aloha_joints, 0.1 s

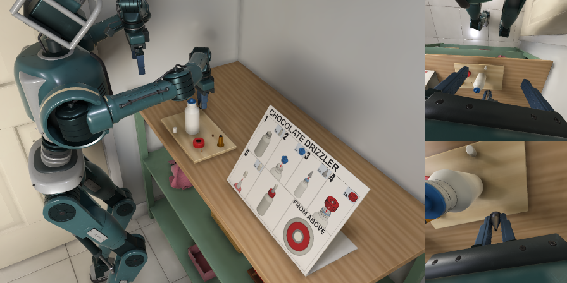R joints 94 -9 -105 56 -78 79 -127, 506 93 88, 1 0 -100, -18 98 0, 18. L joints 97 26 -57 124 -62 115 -74, 275 88 309, 0 0 -100, 0 100 0, 110. Torso joints 419. Base. Camera 103 -1169 965, 26 73 -63, 94 -33 0
[1.700, 0.454, -0.993, 2.161, -1.085, 2.010, -1.289, 1.00, 1.639, -0.158, -1.841, 0.972, -1.362, 1.378, -2.223, 0.17, 0.419, 0.000, 0.000, 0.000]

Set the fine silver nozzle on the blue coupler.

[1.701, 0.454, -0.993, 2.161, -1.084, 2.010, -1.289, 1.00, 1.728, -0.091, -1.793, 1.093, -1.326, 1.438, -2.175, 0.13, 0.419, 0.000, 0.000, 0.000]
